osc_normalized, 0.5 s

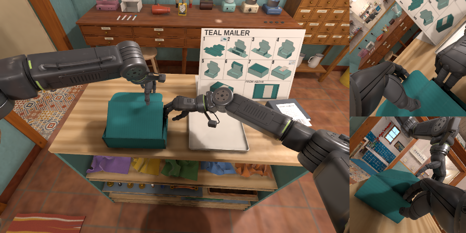R 529 14 900, 7 54 -84, 10 83 54, 20, tips 12 22 105, 20 53 105, 6 57 105, -8 34 55, -18 33 50. L 568 87 971, -12 2 -99, -98 13 12, 60, tips 12 -3 104, 18 -76 105, 3 -75 105, -11 -76 102, -23 -77 91. Base. Head 0 50. Camera 129 -2 1379, 64 0 -77, 0 -100 0

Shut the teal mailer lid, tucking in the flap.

[0.002, 0.000, -0.001, 0.000, 0.000, 0.000, 0.47, 0.000, 0.000, 0.000, -0.002, 0.013, 0.002, -0.002, -0.008, 0.000, 0.000, 0.000, 0.000, 0.000, 0.000, 0.000, -0.010, 0.002, -0.065, 0.046, 0.326, 0.007, -0.48, 0.000, 0.000, 0.000, -0.007, 0.003, 0.000, 0.000, 0.000, 0.000, 0.000, 0.000, 0.000, 0.000, 0.000, 0.000, 0.000, 0.000, 0.000, 0.000, 0.000]
